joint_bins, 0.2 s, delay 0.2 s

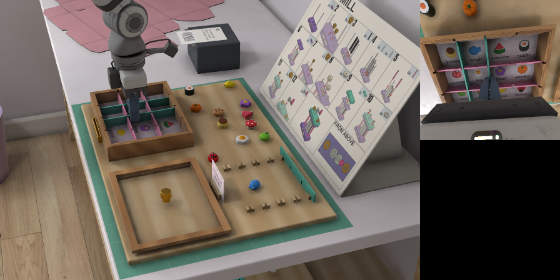R joints -16 34 116 -1 30 19, 517 134 42, 1 0 -100, -4 -100 0, 2. Torso joints 488. Base. Camera 281 -1076 795, 26 79 -56, 95 -32 -1

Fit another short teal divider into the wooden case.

128 127 129 126 126 129 40 128 128 128 128
